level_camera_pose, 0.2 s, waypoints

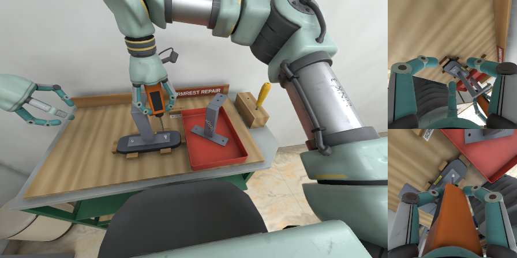R -113 259 324, -1 100 0, 36 1 -93, 41, tips 0 -28 145, 29 15 146, -22 12 146. L -404 290 321, 39 88 26, -4 -27 96, 62, tips 0 39 141, 33 -20 141, -34 -20 141. Base. Head -8 48. Camera 1316, 0 75 67, 100 0 0
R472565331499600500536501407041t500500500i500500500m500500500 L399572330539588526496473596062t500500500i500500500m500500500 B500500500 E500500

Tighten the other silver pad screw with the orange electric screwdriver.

R472565331499600500533501406026t501528486i457483473m535479473 Lt500499500
